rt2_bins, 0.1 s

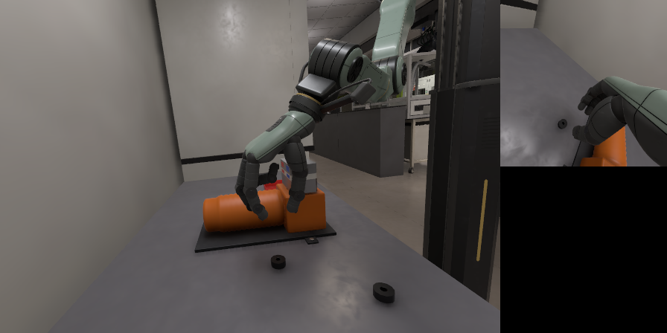R 457 591 113, 1 -2 -100, 93 38 0, 36, tips 19 28 149, 31 84 150, 8 84 150, -13 48 80. Camera 391 964 260, 27 -94 -19, -96 -26 -10

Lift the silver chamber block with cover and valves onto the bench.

0 126 119 144 124 127 127 174 128 128 128 128 128 128 128 128 128 128 128 128
